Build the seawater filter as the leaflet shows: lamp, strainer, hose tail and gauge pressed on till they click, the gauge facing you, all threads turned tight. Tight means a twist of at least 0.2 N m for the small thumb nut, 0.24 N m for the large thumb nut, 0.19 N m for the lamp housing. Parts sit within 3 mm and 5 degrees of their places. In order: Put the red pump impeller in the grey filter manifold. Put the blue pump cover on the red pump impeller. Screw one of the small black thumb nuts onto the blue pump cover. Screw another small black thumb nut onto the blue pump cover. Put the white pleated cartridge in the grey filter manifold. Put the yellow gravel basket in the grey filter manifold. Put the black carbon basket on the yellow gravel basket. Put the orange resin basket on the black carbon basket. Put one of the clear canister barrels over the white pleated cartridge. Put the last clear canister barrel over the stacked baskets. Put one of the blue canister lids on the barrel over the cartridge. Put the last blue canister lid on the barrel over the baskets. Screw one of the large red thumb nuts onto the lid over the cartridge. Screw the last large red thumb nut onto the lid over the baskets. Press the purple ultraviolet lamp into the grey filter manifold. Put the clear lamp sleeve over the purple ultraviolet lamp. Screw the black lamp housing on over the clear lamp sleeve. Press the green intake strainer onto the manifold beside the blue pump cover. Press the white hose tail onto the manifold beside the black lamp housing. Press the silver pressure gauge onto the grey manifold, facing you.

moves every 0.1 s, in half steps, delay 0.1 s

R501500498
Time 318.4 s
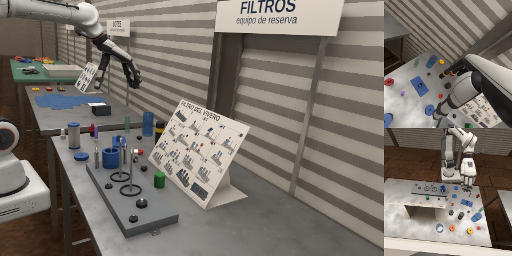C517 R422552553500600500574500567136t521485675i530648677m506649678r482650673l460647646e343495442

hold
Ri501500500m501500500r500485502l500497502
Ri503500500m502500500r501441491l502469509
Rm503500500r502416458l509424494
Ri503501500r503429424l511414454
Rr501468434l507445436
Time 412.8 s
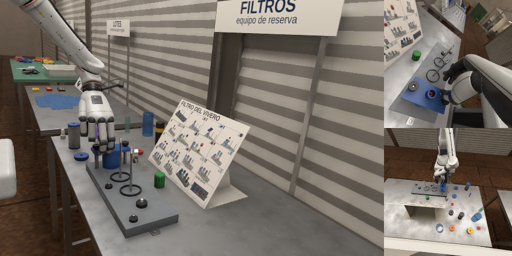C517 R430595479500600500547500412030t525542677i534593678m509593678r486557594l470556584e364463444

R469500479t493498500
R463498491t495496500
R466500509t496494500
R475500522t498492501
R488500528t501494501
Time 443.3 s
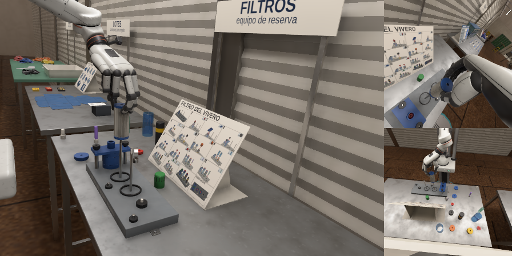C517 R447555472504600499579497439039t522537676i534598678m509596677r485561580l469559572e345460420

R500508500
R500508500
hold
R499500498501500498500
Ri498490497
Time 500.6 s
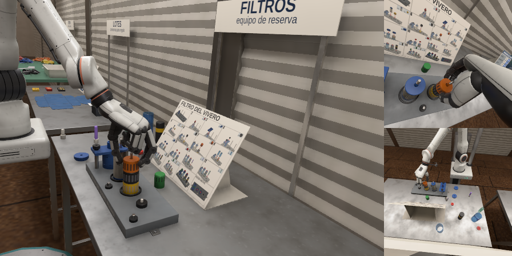C517 R460591450500600498600500504050t522531676i533603678m508601678r485560581l468559573e356462482

Rr501495506l502496506
Ri501500500r501496506l501498507
Rm501499500r500500505l501499506
Rr500501505l500501504
Rr500500503l501500503
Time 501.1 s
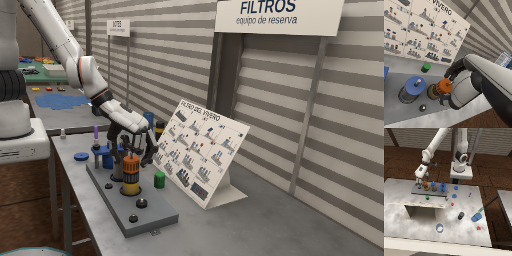C517 R460591450500600498600500504060t522526676i534607678m509607678r486558590l470555583e356462482

Rr500499502
Rr500500501
hold
R499494502r500500501
R499474502
R501450502
R506430508500498500500
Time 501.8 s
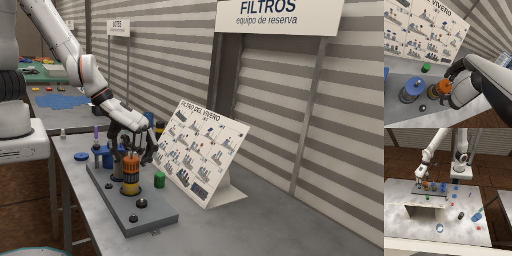C517 R460589451501600498600500504060t522526676i534607678m509607678r486557594l470556585e355462483

R515420519500496500500t500497500i500503500m500503500
R534428543502492501500t500493500i500507500m500508500
R551444562502488501500
R558456573499486502500
R561456578500484500500
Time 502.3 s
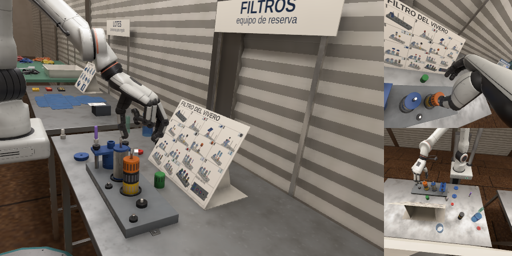C517 R467571459501600498600499510072t522520676i534613678m509614678r486557594l470556585e349461486

R559458577502482499500
R561460578502480499500
R561462578502478499500
R561462578502478499500
R559464577502478499500
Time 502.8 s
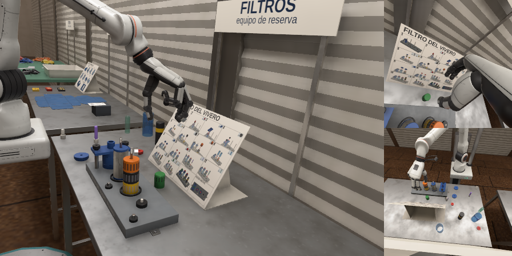C517 R484560480500600498596500527074t522519676i534614678m509615678r486557594l470556585e358462486

R556466580502478499500
R555470584502476499500
R552472586504476499500
R551474590504476499500
R547476590503474497500
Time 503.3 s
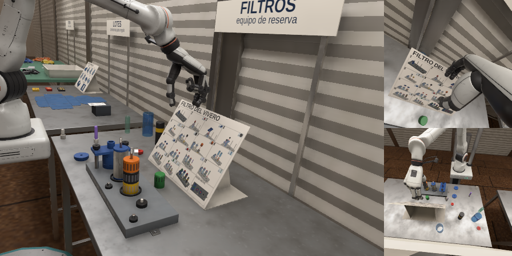C517 R499551502499600498588501547074t522519676i534614678m509615678r486557594l470556585e372466488

R545482592503474497500
R540486595502476499500
R537490598502476499500
R532496599505476497500
R528508598504476499500
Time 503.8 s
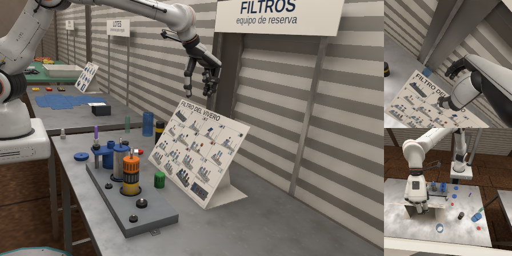C517 R511547527500600498575502566074t522519676i534614678m509615678r486557594l470556585e388474494

R527524595502478499500
R523546586502480499500
R520564574504480499500
R515582556504480499500
R511592543503482497500
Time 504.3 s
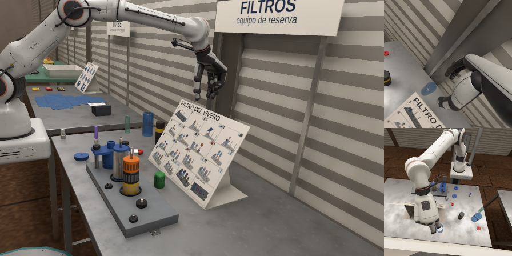C517 R519556551499600499560501580074t522519676i534614678m509615678r486557594l470556585e402486502

R507592527503486497500
R504588516502488499500
R502576507502490499500
R499562502502492499500
R498542499
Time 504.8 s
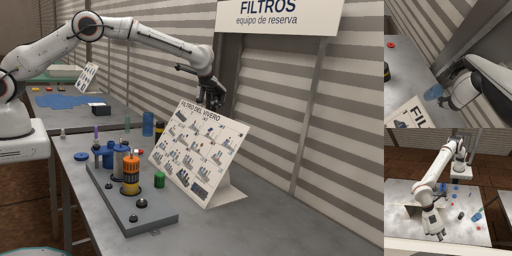C517 R521579559499600499548501588074t522519676i534614678m509615678r486557594l470556585e411497506

R498528499501498498500
R498514499501498498500
hold
hold
hold
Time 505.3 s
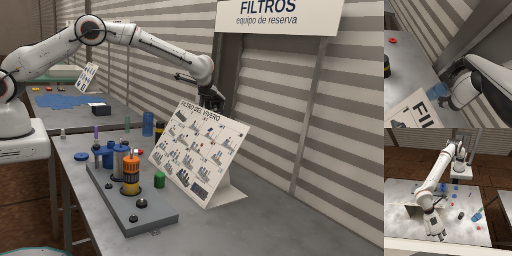C517 R521587559500600500546500589074t522519676i534614678m509615678r486557594l470556585e412499506

hold
hold
hold
R497496497
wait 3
R495512496
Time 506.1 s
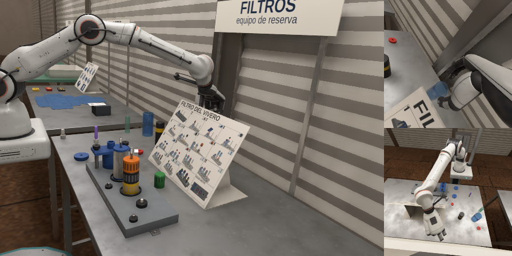C517 R521586559500600500546500589074t522519676i534614678m509615678r486557594l470556585e412498506

R492528491
R494536492
R497534497t500502500i500498500m500497500
R498528499
R498520499
